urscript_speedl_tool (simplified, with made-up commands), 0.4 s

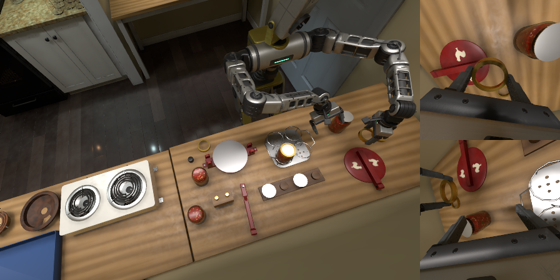R 500 878 482, 49 84 -23, -86 44 -24, 110. L 671 893 432, 1 100 0, 27 0 96, 73. Base. Camera 1030, -8 89 44, 100 9 0

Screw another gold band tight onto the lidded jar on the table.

right: speedl(in_tool([-0.128, -0.056, 0.034, 0.62, 0.72, -1.14]), a=5)
right: rq_move(0)
left: speedl(in_tool([0.130, 0.160, -0.088, 0.00, 0.01, -1.71]), a=5)
left: rq_move(116)
set_base([0.000, 0.000, 0.000])
